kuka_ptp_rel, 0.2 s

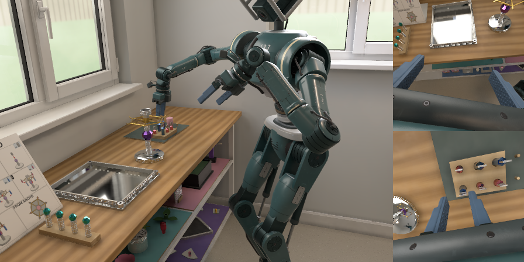R joints 52 76 -65 102 -110 76 68, 430 -442 138, 13 -10 -99, -66 -75 -1, 34. L joints 28 52 -3 144 -109 91 -1, 388 194 356, 59 -43 -68, -76 -60 -27, 110. Torso joints 434. Base. Camera 792 1293 660, -29 -90 -33, -95 31 -3

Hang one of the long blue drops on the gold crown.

R: PTP_REL {A1 -0.96, A2 -0.42, A3 -0.38, A4 -1.83, A5 0.97, A6 -1.05, A7 -0.32}
L: PTP_REL {A1 0.06, A2 -0.01, A3 -0.04, A4 0.03, A5 -0.01, A6 0.03, A7 0.05}
